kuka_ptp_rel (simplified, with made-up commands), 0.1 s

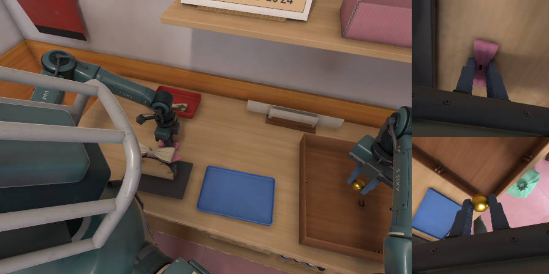R joints 106 54 -88 73 -85 108 -145, 513 -391 233, -1 0 -100, -27 -96 1, 26. L joints 103 41 -120 105 -86 67 -6, 446 191 13, 0 0 -100, 91 41 0, 19. Torso joints 358. Base. Camera 43 -272 783, 51 37 -77, 60 -80 1

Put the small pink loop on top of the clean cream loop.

R: GRIP(0.0)
L: PTP_REL {A1 0.68, A2 0.24, A3 0.35, A4 0.29, A5 0.56, A6 0.70, A7 -0.12}
L: GRIP(14.0)
